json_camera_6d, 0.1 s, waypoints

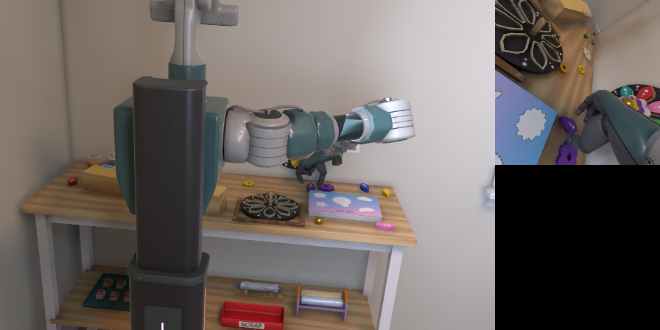R 204 54 1647, 4 78 63, -96 -14 24, 23, tips 15 20 124, 15 73 125, 6 43 75, -10 40 66, -22 39 59. Base. Camera 639, 5 -94 -34
{"arm": {"position": [0.204, 0.054, 1.647], "rotation": [-0.275, 0.611, -0.743, -0.961, -0.145, 0.236], "gripper": 0.023, "thumb": [0.015, 0.020, 0.124], "index": [0.015, 0.073, 0.125], "middle": [0.006, 0.043, 0.075], "ring": [-0.010, 0.040, 0.066], "little": [-0.022, 0.039, 0.059]}, "base": [0.000, 0.000, 0.000]}

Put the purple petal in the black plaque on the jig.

{"arm": {"position": [0.204, 0.064, 1.650], "rotation": [-0.270, 0.608, -0.747, -0.962, -0.146, 0.229], "gripper": 0.023, "thumb": [0.015, 0.020, 0.124], "index": [0.016, 0.073, 0.125], "middle": [0.007, 0.044, 0.074], "ring": [-0.010, 0.040, 0.067], "little": [-0.021, 0.039, 0.060]}, "base": [0.000, 0.000, 0.000]}
